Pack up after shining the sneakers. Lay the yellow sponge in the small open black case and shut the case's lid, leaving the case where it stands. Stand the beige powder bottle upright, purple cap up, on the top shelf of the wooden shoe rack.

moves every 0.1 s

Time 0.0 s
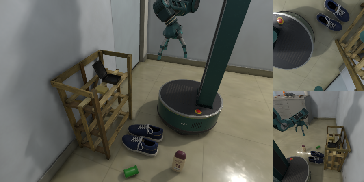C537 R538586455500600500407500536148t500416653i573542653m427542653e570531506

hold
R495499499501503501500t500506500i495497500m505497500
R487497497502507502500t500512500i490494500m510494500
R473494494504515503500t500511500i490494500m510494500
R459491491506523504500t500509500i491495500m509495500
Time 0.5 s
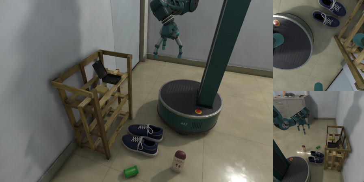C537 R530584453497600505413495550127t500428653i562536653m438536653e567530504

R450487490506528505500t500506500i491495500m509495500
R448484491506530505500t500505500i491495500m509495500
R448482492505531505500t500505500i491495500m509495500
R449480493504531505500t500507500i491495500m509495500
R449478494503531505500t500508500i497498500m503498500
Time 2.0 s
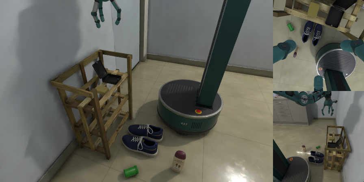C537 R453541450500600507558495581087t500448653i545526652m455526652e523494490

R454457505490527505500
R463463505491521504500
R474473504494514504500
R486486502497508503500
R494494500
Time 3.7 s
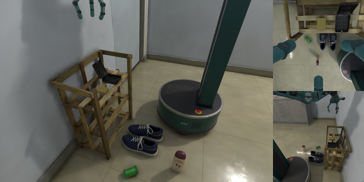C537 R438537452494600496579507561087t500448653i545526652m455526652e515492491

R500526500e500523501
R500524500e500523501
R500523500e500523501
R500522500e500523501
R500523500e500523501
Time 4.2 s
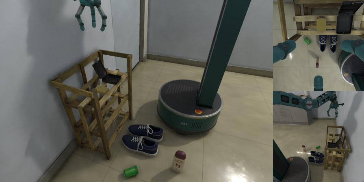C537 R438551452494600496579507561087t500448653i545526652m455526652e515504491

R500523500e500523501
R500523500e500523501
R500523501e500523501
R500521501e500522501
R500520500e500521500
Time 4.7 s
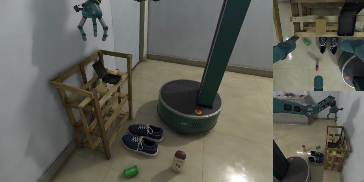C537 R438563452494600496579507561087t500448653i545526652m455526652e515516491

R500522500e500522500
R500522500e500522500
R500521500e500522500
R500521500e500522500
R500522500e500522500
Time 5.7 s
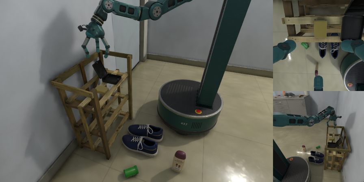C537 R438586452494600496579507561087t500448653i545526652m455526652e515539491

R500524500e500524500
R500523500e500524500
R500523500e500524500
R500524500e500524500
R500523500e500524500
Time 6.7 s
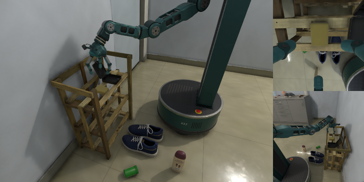C537 R438611452494600496579507561087t500448653i545526652m455526652e515564491

R500524500e500524501
R500523500e500524500
R500521500e500523500
R500517500e500522500
R500514500e500518500
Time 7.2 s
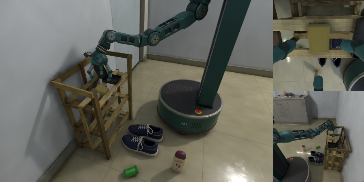C537 R438622452494600496579507561087t500448653i545526652m455526652e515576491

R500511500e500512501
R500507500e500507501
R501504500
hold
R500501500
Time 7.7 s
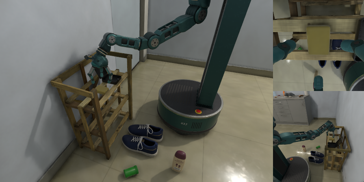C537 R438625452494600496579507561087t500448653i545526652m455526652e515580491

hold
hold
R500502500
R500509500
R499517500500499500500
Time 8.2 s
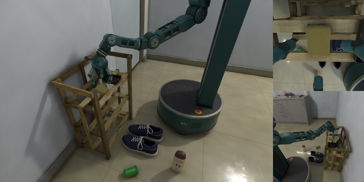C537 R438628452494600496579507561087t500448653i545526652m455526652e515580491

R498523499
R498524499500499500500
R499522499
R499519499
R499516500
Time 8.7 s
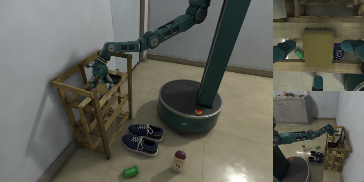C537 R437639451495600496578506562087t500448653i545526652m455526652e515579491

R500514500
R500509500
hold
R500500500
hold
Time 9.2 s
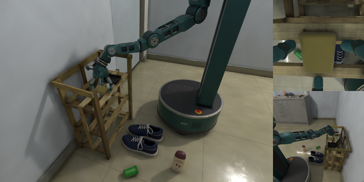C537 R437642451494600496578507562087t500448653i545526652m455526652e514578491

hold
Rt500503500i498499500m502499500
Rt500508500i493496500m507496500
Rt500512500i490494500m510494500
Rt500512500i490494500m510494500
Rt500511500i490494500m510494500
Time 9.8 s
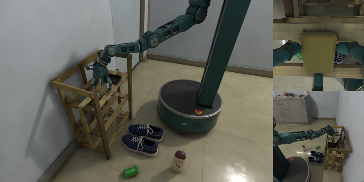C537 R437642451494600496578507562066t500459653i536521653m464521653e515578491

Rt500504499i496497499m504497499
Rt500507498i491495498m509495498
Rt500511497i487492496m513493496
R500498500t500510498
R500489500t500508498i490494497m510494497
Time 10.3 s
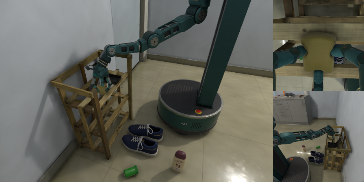C537 R437641451494600496578507562045t500469651i526515651m474515651e515578491

R500479500t500507499
R501472502t500505499i495497499m505497499
R502471506t500503500i497498500m502499500
R505478518500500499500t500501500i498499500
R510487531501500498500i499499500m501500500
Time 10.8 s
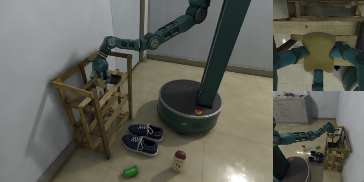C537 R438629454494600496578507562042t500470652i526515652m475515651e516582493

R513496541502500497500t500501500i499499500m501500500
R515499546502499497500
R515500548502499497500t500501500i499499500m501500500
R515501547502500497500
R512504537
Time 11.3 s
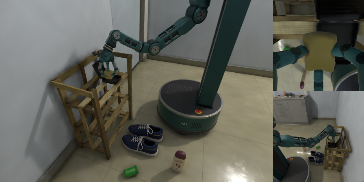C537 R446628477498600499578502563047t500469653i528516653m472516652e520596505

R508509526501500498500m501499500
R505514514
R502518507t500501500i498499500
R501520503501500499500i498499499
R500518501
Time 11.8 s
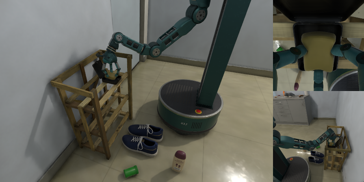C537 R449635484500600500578500563049t500468653i529517653m471517653e523602509

R500511500t500502499
hold
R500500500
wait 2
Rt500499500i501500500m499501500
Rt500492500i506504500m493504500
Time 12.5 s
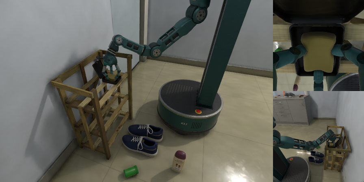C537 R449638484500600500578500563051t500467653i530517653m470517653e523602509

Rt500488500i509505500m490506500
Rt500490499i508505499m492505499
Rt500494499
Rt500498500
hold
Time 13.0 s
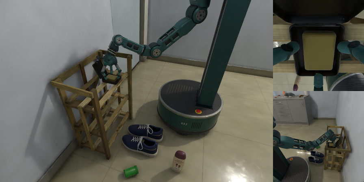C537 R449638484500600500578500563075t500454652i540523652m460523652e523602509

R500498500
R500490500
R499481500500500501500
R497473501500500503500
R495470502502500505500
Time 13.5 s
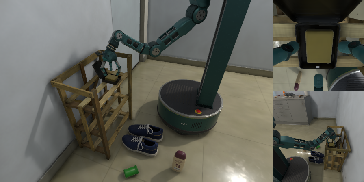C537 R448630485497600500578502563075t500454653i540523652m460523652e522601509

R490467504504500510500
R486466505505500513500
R484467506505500515500
R485469505505500514500
R488475504505500511500
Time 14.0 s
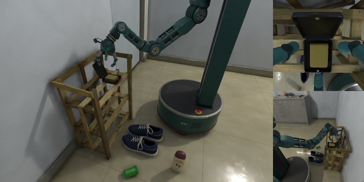C537 R440613488475596509576514564076t500454653i540523652m460523652e521598507

R491482503503500508500
R496491502
hold
R500500500
hold
Rt500507500i496498501m494504501
Rt500503501i498499501m494504500
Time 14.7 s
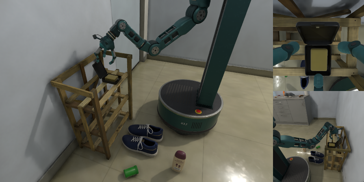C537 R439609488470595511575516564075t500454653i540523652m460523652e520598506

Rt500503502i498499501
Rt500503501i498499501
Rt500503501
Rt500503501i498499501
Rt500503501i498499501
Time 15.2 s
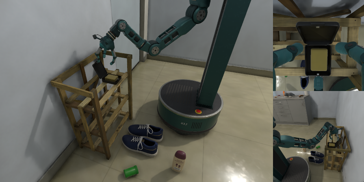C537 R439609488470595511575516564072t500461655i536521654m454527652e520598506

Rt500504501i498499501
Rt500505500i498499501
Rt500506500i498499501
Rt500506500i498499501
Rt500506499i497498500
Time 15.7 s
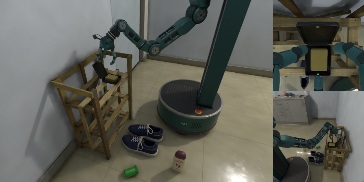C537 R439609488470595511575516564065t500470655i533519656m454527652e520598506

Rt500507499i496498500
R498500501501500501500t500506499i496498500
R490500504501500502500t500506499i496498500
R480500507501500503500t500506499i496498500
R470500511501500504500t500506499i496498500
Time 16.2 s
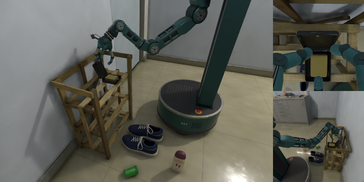C537 R435610490468594512575517564055t500479654i528516655m454527652e519596507

R465500513502500505500t500506499i496498500
R468504512502500506500t500505499i496498499
R473508510501500506500i496497499
R483515506i496497499
R492520502i496498500
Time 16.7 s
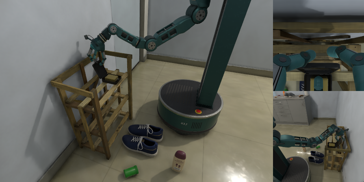C537 R420613496461591515574521564046t500486652i523513655m454527652e515591509

R499524500i496498500
R502524500i496498499
R503521499i495497499
R504517498i495497499
R503509499
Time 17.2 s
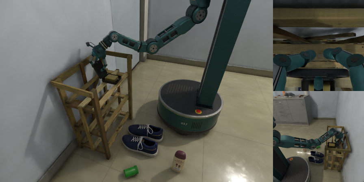C537 R421625495461591515573521564040t500486652i515509654m454527652e518596510

Ri496498499
R500500500
hold
R500500499501500501500
R503497499503500507500
R507496497505500513500
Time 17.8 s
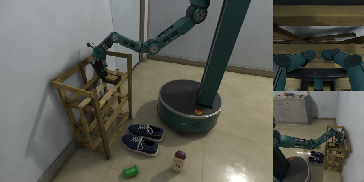C537 R421624495457589516573523565038t500486652i513507653m454527652e520598509

R511495496506500516500
R512493496506500517500
R513494496507500518500t500501500m499500500
R514495495507500518500m499501501
R515496494507500517500
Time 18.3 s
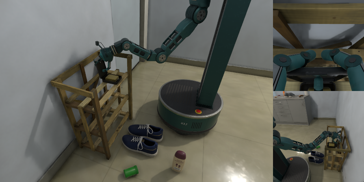C537 R426621493435572525565535568038t500486653i513507653m453527652e535613507

R516498494506500515500t500501500m500500501
R517499494504500510500
R518499494t500500501m501499500
R512499496500500501500t500499500
Rm501500499
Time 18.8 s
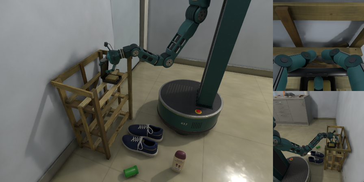C537 R434619490424558529558541571038t500486653i513507653m453527653e545620507

hold
hold
R506492498499500496500
R512486496497500492500
R520488493495499488500
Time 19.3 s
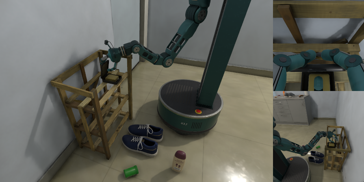C537 R438616489428564527560539570038t500486653i513507653m454527652e544619506

R525499492495500485500
R529507490495500483500
R530513489494500483500
R528519490494500483500
R524523492494500483500
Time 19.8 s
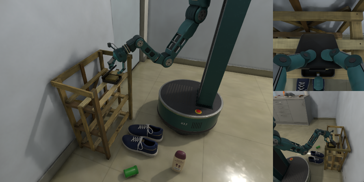C537 R453623483449584519570527566038t500486653i513507653m454527652e543618504

R519526493494500483500
R514527495495500484500
R509524497496500487500
R505519498496500489500
R502511499
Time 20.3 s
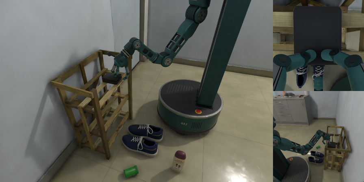C537 R459634481469594511575516565038t500486653i513507653m454527652e542618505

hold
hold
hold
R500493500t500485500i513508500m521488500
R501484500t500479500i518510500m516491500
R504471499t500477500i520512500m507496500
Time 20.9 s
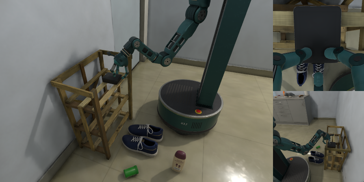C537 R459632481471595511575516564044t500473653i522513653m467519653e541617505

R510463497t500481500i518511500m493504500
R518461493t500486500i514508500m490506500
R523465490m493504500
R519481485500499499500
R511498479501497499500
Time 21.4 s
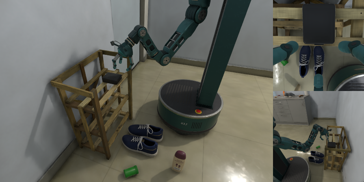C537 R467616476470595510574516565079t500452653i541524653m459524653e538613500

R511512466501494498500
R515517454501491498500
R521520447501489499500
R524521447501488499500
R527521448502488499500
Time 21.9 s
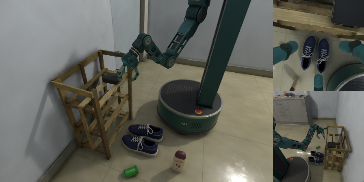C537 R476624453471596508563513576079t500452653i542524653m458524653e544614492

R529521449502489500500
R532521451501489500500
R535522454501489500500
R538522456501488499500
R540522457501488500500
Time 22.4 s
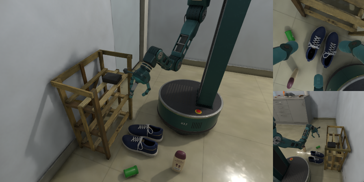C537 R490634430471595506549510587079t500452653i542524653m458524653e554616483

R542522460501488500500
R544522463502489500500
R546522465502488500500
R548523467502488500500
R550524471501488500500
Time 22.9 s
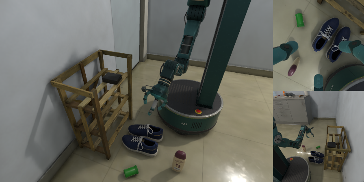C537 R512646410470595503529506595079t500452653i542524653m458524653e565617478

R551523473501488501500
R552523476501488501500
R554523478502487501500
R555523482502487501500
R555523485501487501500
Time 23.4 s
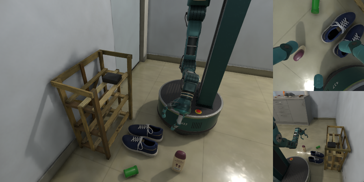C537 R539658396467595500508503600079t500452653i542524653m458524653e577618476

R555523489501488501500
R553522492501488501500
R542517495501491500500
R527512497501494500500
R513505498500497500500
